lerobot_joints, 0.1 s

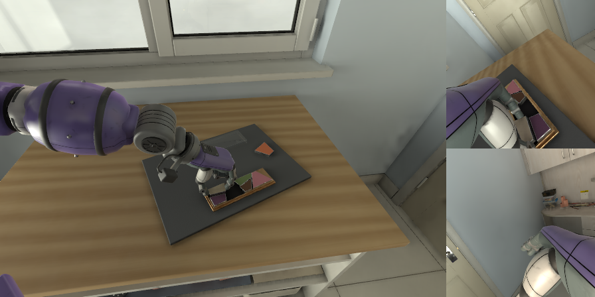R joints 61 130 12 138 -94 104 -15, 354 -408 436, 74 -30 -60, -38 -92 0, 96, tips 15 -12 123, 21 106 124, 4 106 125, -13 107 122. L joints 120 82 -108 127 65 -36 18, 437 241 34, 2 -1 -100, -81 59 -2, 27, tips 15 -14 124, 15 -69 126, 6 -44 66, -10 -41 59. Torso joints 326. Base. Head 35 42. Camera 182 48 452, 61 43 -67, 58 -82 0
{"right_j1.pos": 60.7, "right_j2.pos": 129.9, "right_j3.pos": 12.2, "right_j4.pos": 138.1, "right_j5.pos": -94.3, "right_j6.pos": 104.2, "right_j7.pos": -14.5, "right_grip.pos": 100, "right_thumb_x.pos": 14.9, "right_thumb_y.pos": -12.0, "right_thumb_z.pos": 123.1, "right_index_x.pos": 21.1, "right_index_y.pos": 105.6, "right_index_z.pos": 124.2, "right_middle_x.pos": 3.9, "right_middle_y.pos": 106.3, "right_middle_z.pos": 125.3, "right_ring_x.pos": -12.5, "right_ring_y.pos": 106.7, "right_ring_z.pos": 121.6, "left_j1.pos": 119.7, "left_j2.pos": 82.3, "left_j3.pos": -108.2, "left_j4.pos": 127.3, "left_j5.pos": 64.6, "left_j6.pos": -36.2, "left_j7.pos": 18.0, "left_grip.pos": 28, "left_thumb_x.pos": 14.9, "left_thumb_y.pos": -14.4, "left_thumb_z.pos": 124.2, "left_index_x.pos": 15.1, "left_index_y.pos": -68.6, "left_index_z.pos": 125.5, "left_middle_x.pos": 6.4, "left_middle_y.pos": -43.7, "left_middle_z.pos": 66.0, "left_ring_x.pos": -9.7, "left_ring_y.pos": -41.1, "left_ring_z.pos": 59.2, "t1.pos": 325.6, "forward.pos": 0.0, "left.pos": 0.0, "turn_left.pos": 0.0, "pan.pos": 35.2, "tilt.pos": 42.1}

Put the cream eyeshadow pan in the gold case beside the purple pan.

{"right_j1.pos": 60.7, "right_j2.pos": 129.9, "right_j3.pos": 12.3, "right_j4.pos": 138.1, "right_j5.pos": -94.3, "right_j6.pos": 104.2, "right_j7.pos": -14.5, "right_grip.pos": 100, "right_thumb_x.pos": 14.9, "right_thumb_y.pos": -12.0, "right_thumb_z.pos": 123.1, "right_index_x.pos": 21.1, "right_index_y.pos": 105.6, "right_index_z.pos": 124.3, "right_middle_x.pos": 3.9, "right_middle_y.pos": 106.3, "right_middle_z.pos": 125.3, "right_ring_x.pos": -12.6, "right_ring_y.pos": 106.7, "right_ring_z.pos": 121.6, "left_j1.pos": 119.3, "left_j2.pos": 82.2, "left_j3.pos": -108.3, "left_j4.pos": 127.4, "left_j5.pos": 63.6, "left_j6.pos": -35.9, "left_j7.pos": 18.8, "left_grip.pos": 12, "left_thumb_x.pos": 15.6, "left_thumb_y.pos": -22.8, "left_thumb_z.pos": 123.5, "left_index_x.pos": 16.0, "left_index_y.pos": -60.9, "left_index_z.pos": 123.9, "left_middle_x.pos": 6.3, "left_middle_y.pos": -43.7, "left_middle_z.pos": 66.7, "left_ring_x.pos": -9.7, "left_ring_y.pos": -40.6, "left_ring_z.pos": 59.5, "t1.pos": 325.6, "forward.pos": -0.1, "left.pos": 0.1, "turn_left.pos": 0.0, "pan.pos": 35.2, "tilt.pos": 42.1}
